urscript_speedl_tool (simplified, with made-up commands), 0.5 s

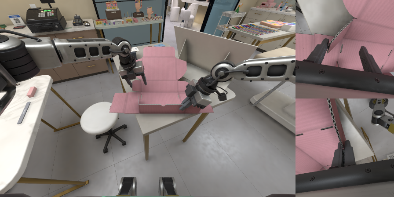R 159 378 281, -40 92 0, 0 0 -100, 3. L -52 364 427, 24 97 11, 97 -24 -1, 70. Base. Head 0 49. Camera 435, 0 75 66, 100 0 0

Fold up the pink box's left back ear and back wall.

right: speedl(in_tool([0.000, 0.000, 0.000, 0.00, 0.00, 0.00]), a=5)
right: rq_move(255)
left: speedl(in_tool([0.018, 0.049, 0.036, 0.45, -0.16, -0.04]), a=5)
left: rq_move(94)
set_base([0.000, 0.000, 0.000])
set_head([0.00, 0.00])
